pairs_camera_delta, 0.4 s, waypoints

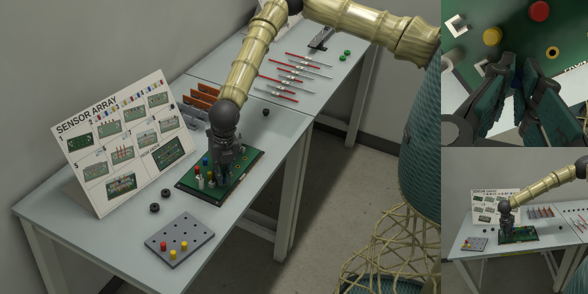R 7 90 1467, -1 77 64, 97 -15 21, 11. Camera 1058, 1 -77 -64

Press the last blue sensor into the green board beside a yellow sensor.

position x=+0 y=+10 z=+9 rotation rx=-0.1 ry=+3.0 rz=+2.5 grip=-11
